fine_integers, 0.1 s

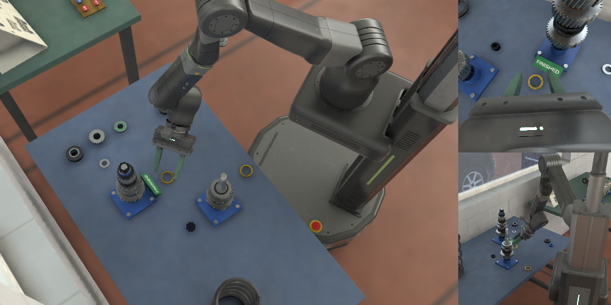R 403 420 51, -12 70 -71, 99 17 0, 51. Base. Camera 85 864 1397, 13 -39 -91, -89 -46 7
40298,42034,5106,-15855,-18838,-6560,5150,0,0,0

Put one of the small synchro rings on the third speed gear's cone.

40235,42025,4836,-15856,-18842,-6549,5149,3,-2,0
